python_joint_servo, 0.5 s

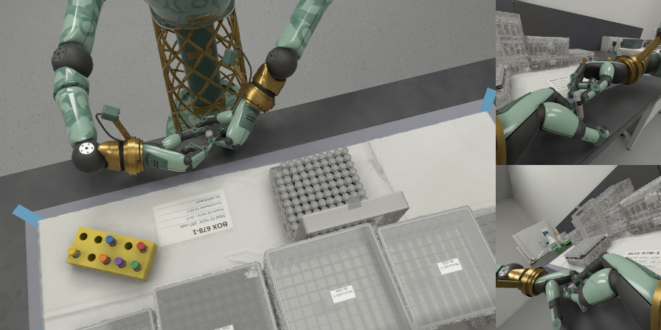R joints 77 26 116 38 -34 -74 -1, 500 -57 46, -48 85 -21, 87 49 0, 1, tips 15 30 104, 13 50 106, 5 37 53. L joints 117 16 47 83 -2 -10 1, 489 -56 -2, -18 -71 -68, -97 24 0, 16, tips 35 -9 104, 19 -38 46, 5 -36 42. Torso joints 573. Camera 891 -72 705, -43 10 -90, 26 97 -2
right.servo_j([1.352, 0.448, 2.028, 0.656, -0.597, -1.287, -0.020])
right.gripper.move(0.001)
right.move_thumb(0.015, 0.030, 0.104)
right.move_index(0.013, 0.050, 0.106)
right.move_middle(0.005, 0.037, 0.053)
left.servo_j([2.036, 0.284, 0.828, 1.441, -0.040, -0.178, 0.025])
left.gripper.move(0.016)
left.move_thumb(0.035, -0.009, 0.104)
left.move_index(0.019, -0.038, 0.046)
left.move_middle(0.005, -0.036, 0.042)
torso.move(0.573)

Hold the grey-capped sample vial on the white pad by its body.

right.servo_j([1.344, 0.475, 2.031, 0.705, -0.595, -1.258, -0.009])
right.gripper.move(0.000)
right.move_thumb(0.014, 0.042, 0.101)
right.move_index(0.015, 0.036, 0.101)
left.servo_j([2.038, 0.299, 0.828, 1.441, -0.044, -0.190, 0.019])
left.move_thumb(0.034, -0.008, 0.104)
left.move_index(0.019, -0.039, 0.045)
left.move_middle(0.005, -0.037, 0.041)
